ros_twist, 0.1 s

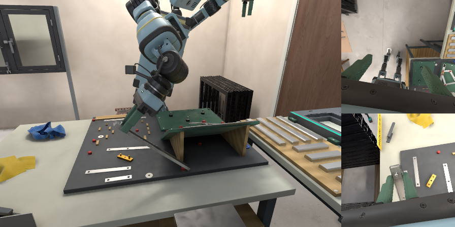R -53 -844 206, -63 -24 -74, -35 94 -1, 22. L 483 16 556, 0 0 -100, 0 -100 0, 110. Base. Camera 103 -1333 445, -6 92 -38, 100 6 0

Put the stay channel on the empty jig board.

right_twist: {linear: {x: -0.118, y: 0.009, z: 0.003}, angular: {x: -0.01, y: 0.00, z: -0.23}}
right_gripper: {position: 0.018}
left_twist: {linear: {x: 0.000, y: 0.000, z: 0.000}, angular: {x: 0.00, y: 0.00, z: 0.00}}
left_gripper: {position: 0.110}
cmd_vel: {linear: {x: 0.000, y: 0.000}, angular: {z: 0.00}}
